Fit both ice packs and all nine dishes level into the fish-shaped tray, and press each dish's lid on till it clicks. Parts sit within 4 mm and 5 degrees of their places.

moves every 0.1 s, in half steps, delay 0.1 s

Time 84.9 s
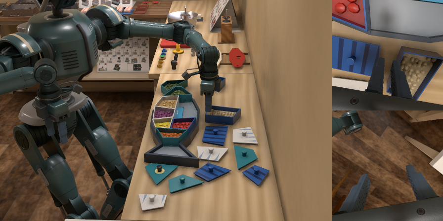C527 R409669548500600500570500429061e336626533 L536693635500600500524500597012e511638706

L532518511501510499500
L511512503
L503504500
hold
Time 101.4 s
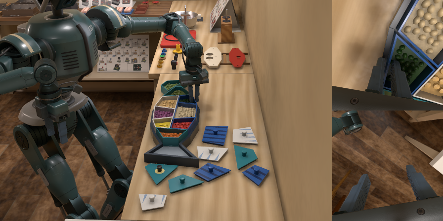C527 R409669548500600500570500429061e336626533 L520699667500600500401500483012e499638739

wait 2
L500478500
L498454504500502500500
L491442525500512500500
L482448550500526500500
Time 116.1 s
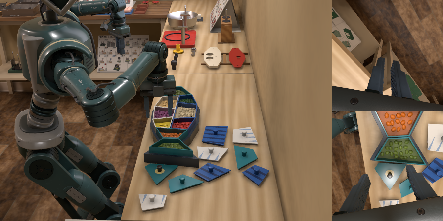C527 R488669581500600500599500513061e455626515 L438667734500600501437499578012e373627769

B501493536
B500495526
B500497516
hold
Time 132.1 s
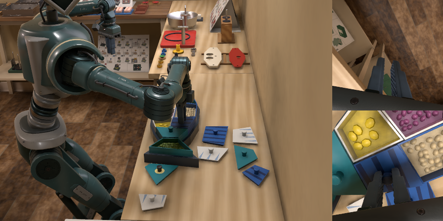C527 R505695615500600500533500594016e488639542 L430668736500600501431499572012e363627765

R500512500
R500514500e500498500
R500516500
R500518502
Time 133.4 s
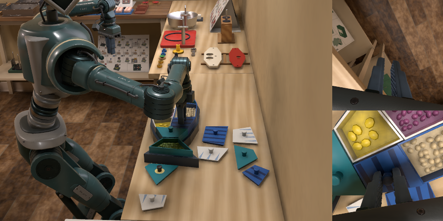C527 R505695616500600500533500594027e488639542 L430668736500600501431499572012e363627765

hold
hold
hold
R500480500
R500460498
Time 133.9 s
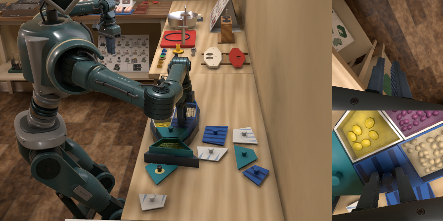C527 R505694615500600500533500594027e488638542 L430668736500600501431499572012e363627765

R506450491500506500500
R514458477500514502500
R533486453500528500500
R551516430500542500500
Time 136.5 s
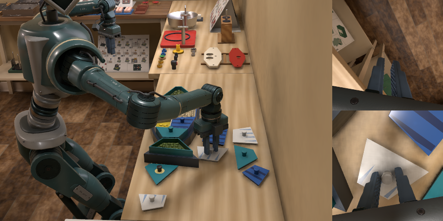C527 R528708582500600500585500552017e477638529 L430668736500600501431499572012e363627765

hold
hold
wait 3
R500480500
R498456501
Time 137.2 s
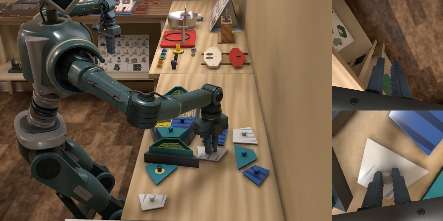C527 R528708582500600500585500552016e477638529 L430668736500600501431499572012e363627765

R492426508500492500500
R484410521500482500500e501472496
R465416547500460500500
R447436571500438502500
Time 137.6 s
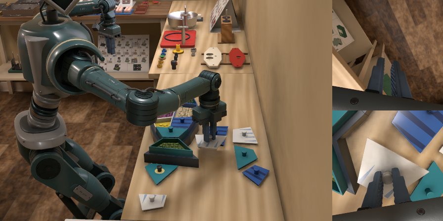C527 R526692585500600500580500560016e477633528 L430668736500600501431499572012e363627765

R439462586500424502500
R436480589500420500500
R434488591500420500500
R434492591500420500500
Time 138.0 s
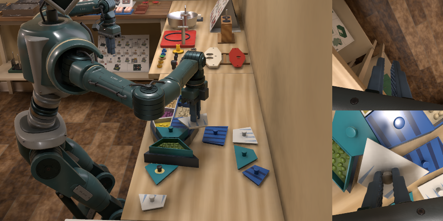C527 R512684603500600500535500594016e484634536 L430668736500600501431499572012e363627765

R434492591500420500500e541502558
R434494591501420502500
R434498589501422502500
R437506585500426500500
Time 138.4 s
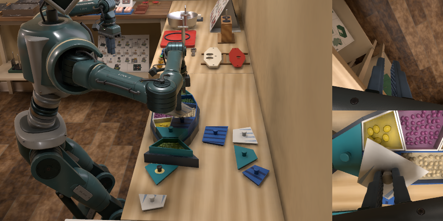C527 R498682623500600500476500597016e493635550 L430668736500600501431499572012e363627765

R447518571500436500500
R459532556500450500500
R477538533502472500500
R490534514502488500500
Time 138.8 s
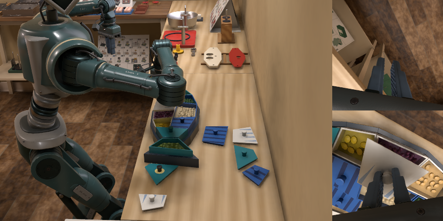C527 R487687637500600500437500578016e497639563 L430668736500600501431499572012e363627765

R497520503
hold
R500500500500500500500
hold
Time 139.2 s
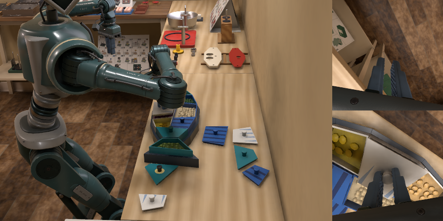C527 R487691638500600500435500576016e497640563 L430668736500600501431499572012e363627765

hold
R502502500
R502506500
R500510500
R500512500
R500512500
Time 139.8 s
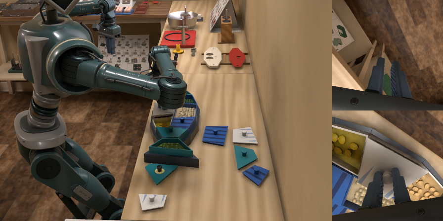C527 R487692638500600500435500576016e497641563 L430668736500600501431499572012e363627765

R500510500
R500510500
R500508500
R500508500
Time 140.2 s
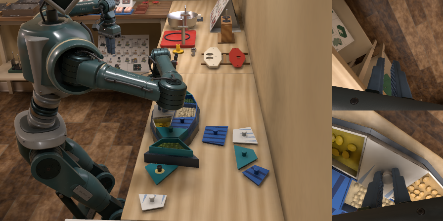C527 R487694638500600500435500576016e496642563 L430668736500600501431499572012e363626765

R500510500
R500512500
R500516500
R500518500
R502500500
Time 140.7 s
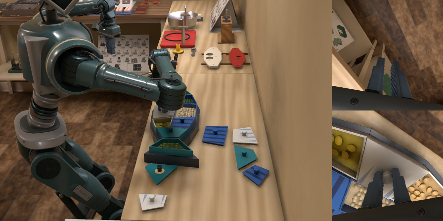C527 R487695638500600500435500576016e496642563 L430668736500600501431499572012e363626765

hold
R500500500
hold
hold
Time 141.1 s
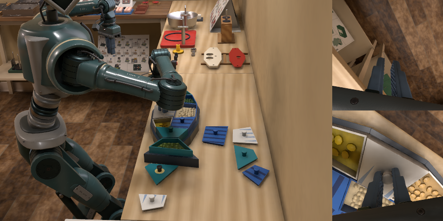C527 R487695638500600500435500576016e496642563 L430668736500600501431499572012e363627765

hold
R500500500500500500511
hold
hold
hold
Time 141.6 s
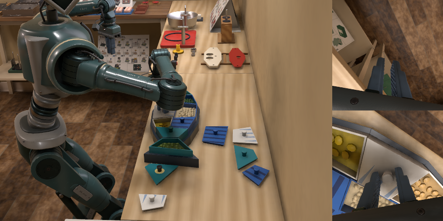C527 R487695638500600500435500576027e496642563 L430668736500600501431499572012e363627765

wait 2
R500478500
R500454498
R506438491500504500500
R518440478500508500500
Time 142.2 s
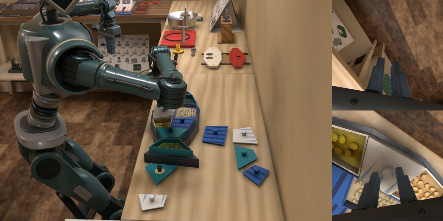C527 R487688638500600500435500576027e497638563 L430668736500600501431499572012e363627765

R541466451500518500500
R562498425498530501500
R577514408498538501500
R580518403500540500500
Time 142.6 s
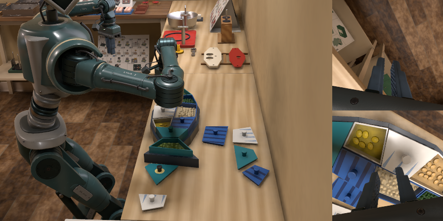C527 R497683626499600500449500586027e492636549 L430668736500600501431499572012e363627765

R583520401500540498500
R583520401500540498500
R583518401500540500500
R583518401498540500500
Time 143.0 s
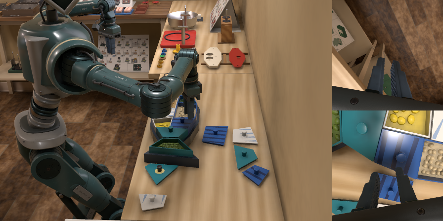C527 R515687604499600500477500597027e483635535 L430668736500600501431499572012e363626765

R583518401498540500500
R583520401498540500500
R583520401500540498500
R583518401500540498500e499496498
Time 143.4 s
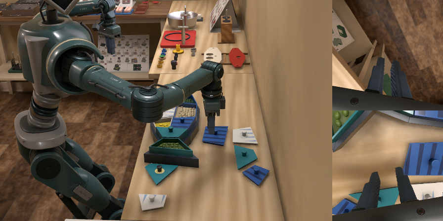C527 R533692583499600500507500600027e479635530 L430668736500600501431499572012e363626765

R583518401498540500500e506496508
R582518403498540500500
R579520408499538498500
R572518417499534498500
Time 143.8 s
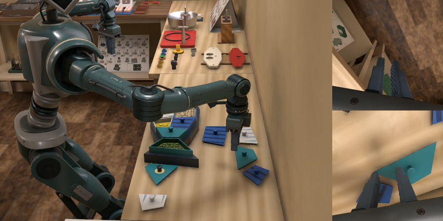C527 R551696561498600500536501593027e482635534 L430668736500600501431499572012e363626765

R555512438499526498500
R537508460500516500500
R519504480500508500500
hold
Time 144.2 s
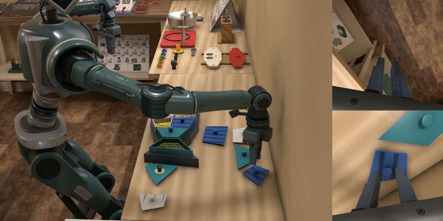C527 R561698549498600500552501586027e487636541 L430668736500600501431499572012e363626765

R501498502499500498500
hold
hold
R502516500
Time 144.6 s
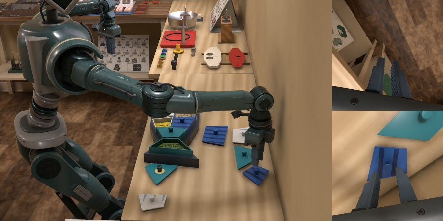C527 R561698549499600500552501585027e487636540 L430668736500600501431499572012e363626765

R500528500
R500536500
R500536500
R500532500500502500500
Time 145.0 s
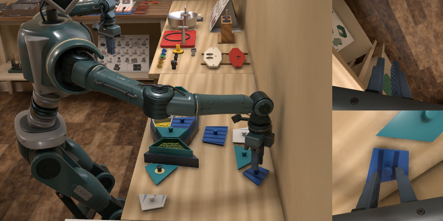C527 R561704549499600500552501585027e488639542 L430668736500600501431499572012e363626765

R500526500
R500514500
hold
R500500500
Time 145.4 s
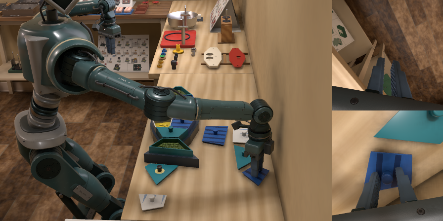C527 R561708549499600500553501585027e488640543 L430668736500600501431499572012e363626765

R500500500500500500473
hold
hold
hold
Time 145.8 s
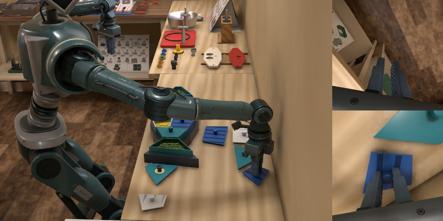C527 R561708549499600500553501585016e488640543 L430668736500600501431499572012e363626765

hold
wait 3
R499480504
R494458515500496500500
R483444541500492500500
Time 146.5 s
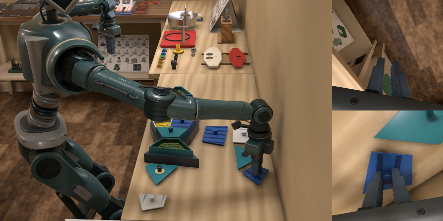C527 R561706550499600499552501585016e487638541 L430668736500600501431499572012e363626765

R470444569500488500500
R461456591500484500500
R455470606500480502500
R453482614500480502500
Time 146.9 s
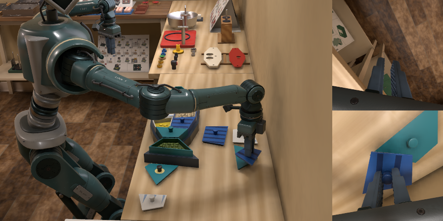C527 R554695565500600499543501590016e485635537 L430668736500600501431499572012e363626765

R452488616501480502500
R450490615502480500500
R450490615502478500500
R453490614500478500500e524498537
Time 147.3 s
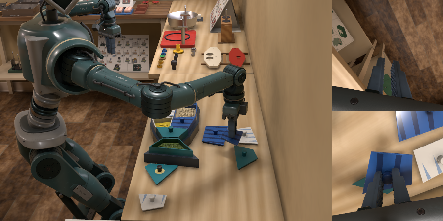C527 R544692590500600499529501596016e488636542 L430668736500600501431499572012e363626765

R453490614500480502500
R453490614501480502500
R451490613502480500500
R451488613500480500500
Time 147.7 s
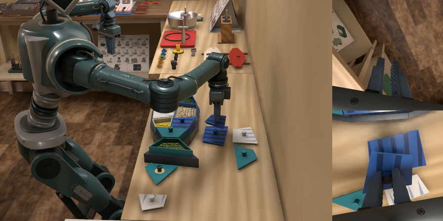C527 R533690615499600499514501599016e494637553 L430668736500600501431499572012e363626765

R453490614500480500500
R453490614500480500500
R453490612502480500500
R451490611502480500500
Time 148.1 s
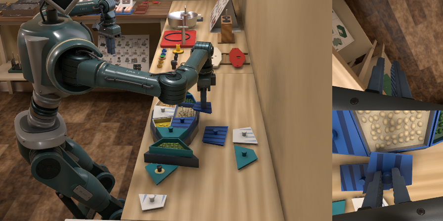C527 R523688639500600499499501600016e499637571 L430668736500600501431499572012e363626765

R452496608500480500500
R460504593500482500500
R469512573502486500500
R482518547502492500500
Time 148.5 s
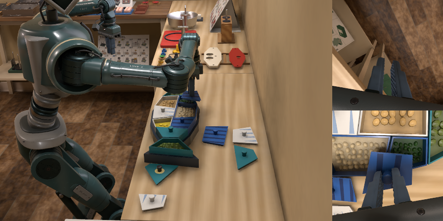C527 R513688660500600499485501599016e500638588 L430668736500600501431499572012e363626765

R489522526500496500500
R495516511
hold
R500500500
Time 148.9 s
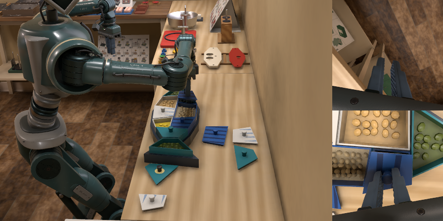C527 R511691666500600499483501598016e499639592 L430668736500600501431499572012e363626765

R500500500
hold
R500504500500498498500
R500508502
R500510500
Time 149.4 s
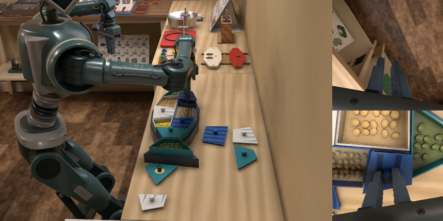C527 R511692666500600499482501598016e499640591 L430668736500600501431499572012e363626765

R500510500
R500512500
R500512500
R500510500
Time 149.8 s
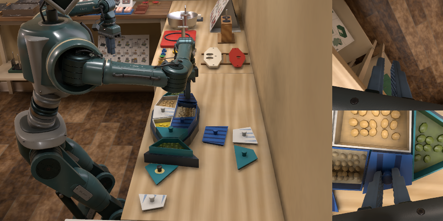C527 R511695666500600499482501598016e499641592 L430668736500600501431499572012e363626765

R500508500
R500508500
R500512500
R500514500
R500518500
R500520500
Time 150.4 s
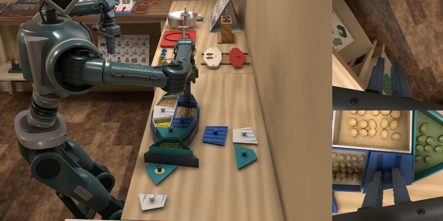C527 R511695666501600500482500598016e499641592 L430668736500600501431499572012e363626765

R502500500
R500500500
hold
hold
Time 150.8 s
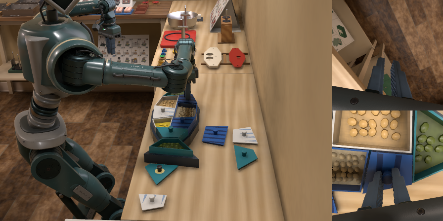C527 R511695666501600500482501598016e499641591 L430668736500600501431499572012e363627765

hold
hold
R500500500500500500511
hold
hold
